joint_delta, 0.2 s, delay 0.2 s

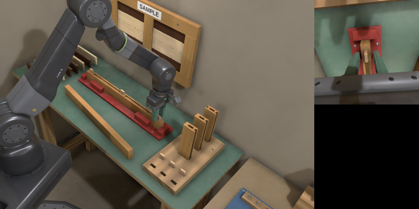R joints 32 48 82 0 49 77, 474 -336 78, 0 0 -100, -95 32 0, 30. Torso joints 471. Base. Camera -413 -644 973, 70 25 -66, 40 -91 8

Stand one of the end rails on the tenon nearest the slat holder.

R507456486500559493514 B500500500
